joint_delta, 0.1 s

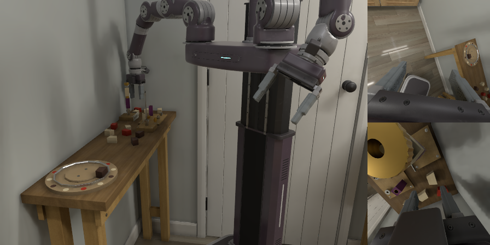R joints 84 77 4 66 0 34 -112, 108 -677 105, 0 1 -100, 46 -89 -1, 50. L joints 69 10 45 117 81 36 51, 270 373 284, 55 -21 -81, 20 -91 37, 94. Torso joints 939. Base. Camera 845 807 463, -55 -78 -30, -81 58 -1

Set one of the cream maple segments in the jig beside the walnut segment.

R499603398514498479503500 L500500489509497500503500 T497 B500500500
